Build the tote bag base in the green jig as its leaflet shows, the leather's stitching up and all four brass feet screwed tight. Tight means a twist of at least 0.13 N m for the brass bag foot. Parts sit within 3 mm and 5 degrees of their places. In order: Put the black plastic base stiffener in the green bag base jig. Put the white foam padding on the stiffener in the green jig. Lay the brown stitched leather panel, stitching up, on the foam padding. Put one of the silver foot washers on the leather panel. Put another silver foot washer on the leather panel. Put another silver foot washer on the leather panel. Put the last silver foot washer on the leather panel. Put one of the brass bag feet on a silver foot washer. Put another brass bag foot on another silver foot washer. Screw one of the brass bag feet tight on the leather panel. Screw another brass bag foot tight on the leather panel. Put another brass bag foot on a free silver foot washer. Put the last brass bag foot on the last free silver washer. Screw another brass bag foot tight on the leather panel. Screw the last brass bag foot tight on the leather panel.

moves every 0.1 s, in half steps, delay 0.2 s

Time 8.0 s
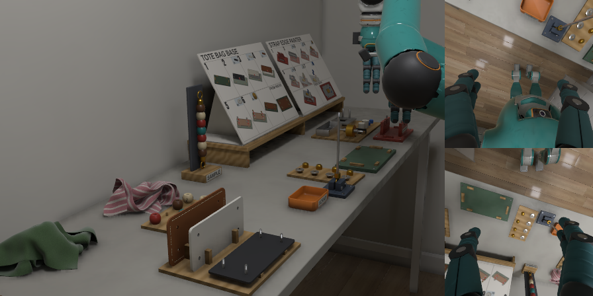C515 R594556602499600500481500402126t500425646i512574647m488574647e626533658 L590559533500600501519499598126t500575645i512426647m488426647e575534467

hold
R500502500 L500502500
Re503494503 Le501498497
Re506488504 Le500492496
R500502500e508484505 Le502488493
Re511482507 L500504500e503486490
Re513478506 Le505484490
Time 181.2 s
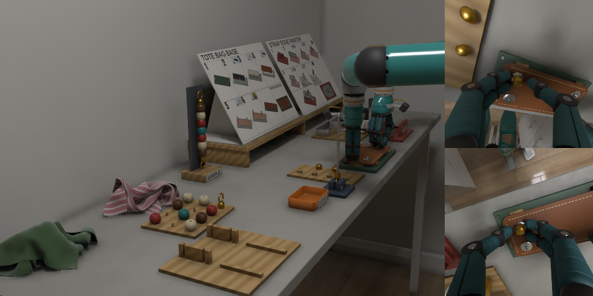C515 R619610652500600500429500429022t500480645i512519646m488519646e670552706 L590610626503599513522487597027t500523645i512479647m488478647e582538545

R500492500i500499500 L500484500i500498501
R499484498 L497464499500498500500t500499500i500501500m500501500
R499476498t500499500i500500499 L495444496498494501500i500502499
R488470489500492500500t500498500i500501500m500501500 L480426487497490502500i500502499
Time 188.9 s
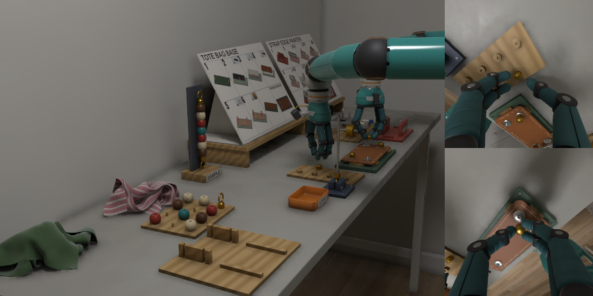C515 R610604654499600500598501522008t500487645i512512647m488512647e664542704 L564608614500600500469500595026t500522645i512478647m488479647e582535543

L503528501
L500522500
L500514500
hold
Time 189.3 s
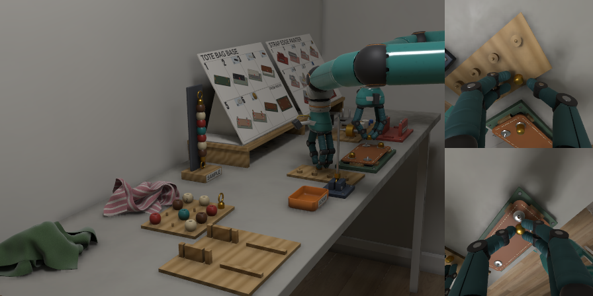C515 R610604654499600500598501522008t500487645i512512647m488512647e664542704 L564614615500600500469500595026t500522645i512478647m488479647e582538544

Lt500496500i500504500m500504500
Li500505500m500505500
Lt500496500i500505500m500505500
Lt500496500i500505500m500505500
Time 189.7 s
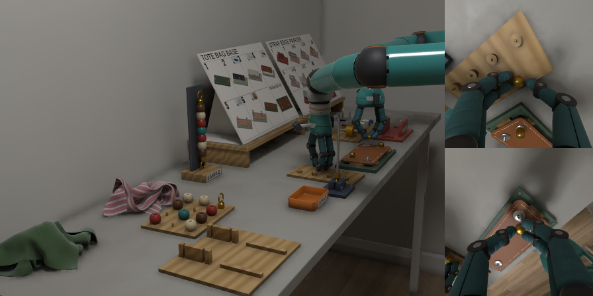C515 R610604654499600500598501522008t500487645i512512647m488512647e664542704 L564614615500600500469500595021t500519645i512481647m488481647e582539544

Lt500496500i500505500m500505500
Rt500505498i500495497 Lt500496500i500505500m500505500
Lt500495500i500505500m500505500
Lt500498500i500505500m500505500
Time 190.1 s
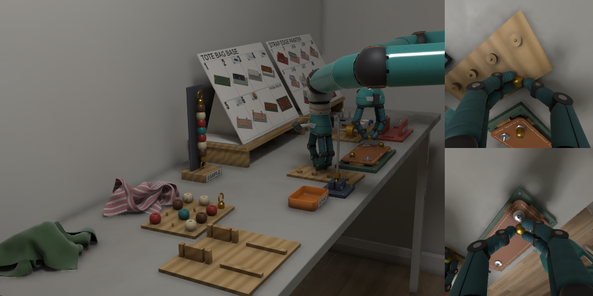C515 R610604654499600500598501522008t500487645i512512647m488512647e664543704 L564614615500600500469500595012t500515645i512486647m488486647e582539544

Li500501500m500501500
Lt500496498i500503498m500503498
Lt500494497i500504498m500503498
Li500505498m500504498
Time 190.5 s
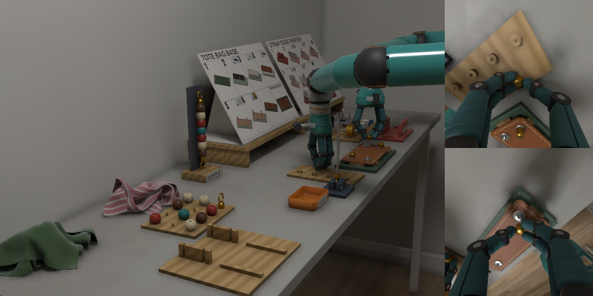C515 R610604654499600500598501522008t500487645i512512646m488512647e664543704 L564614615500600500469500595010t500515646i512487647m488488647e582539544

hold
hold
R499498498500498500500 L499492498
R499496498501496497500 L500478500500498500500
